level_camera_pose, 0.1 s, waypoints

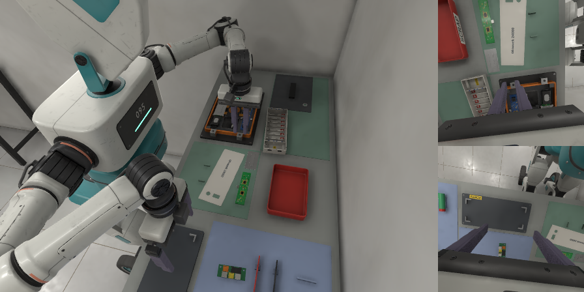R -137 612 255, 1 100 1, 25 -1 97, 128. L 34 648 650, 1 100 -1, -97 1 25, 23. Base. Camera 1519, -5 75 66, 100 6 0
R466653314501600501525499597128 L508662412501600499403501525023 B500500500

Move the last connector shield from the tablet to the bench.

R466653314501600500525499597128 L506662418500600499403501526023
